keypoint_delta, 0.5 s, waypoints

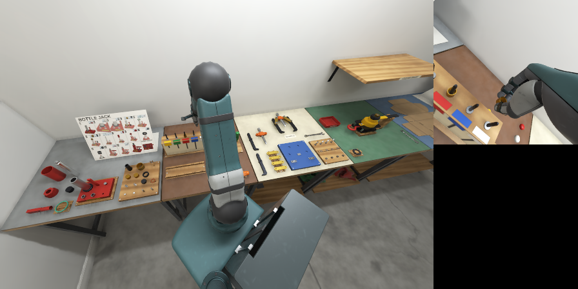R -130 639 673, 0 100 0, -27 0 96, 10, tips 15 32 125, 22 57 126, 4 58 126. Base. Head -46 52. Camera 866, 0 79 62, 100 0 0

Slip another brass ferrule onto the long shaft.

R477491471498500509501500489t502509498i499494498m500498499 B500500500 E501500
